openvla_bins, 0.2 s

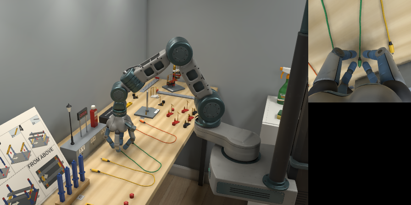R -153 190 1406, -5 89 45, -99 -9 6, 31, tips 0 -25 158, 25 0 157, 0 25 157, -25 0 157. Base. Camera 780, 2 -91 -41

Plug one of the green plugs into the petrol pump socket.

127 133 130 127 129 126 19 128 137 123 115 128 121 128 115 121 141 128 121 128 128 128
